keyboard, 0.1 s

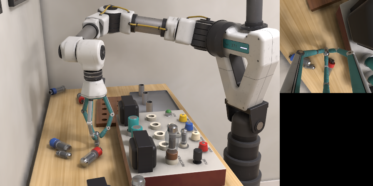R -152 527 1025, 0 100 0, 74 0 -67, 15, tips 0 -14 198, 12 7 199, -12 7 199. Base. Camera 570, 0 34 94, 100 1 0

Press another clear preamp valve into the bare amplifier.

> r3 x14
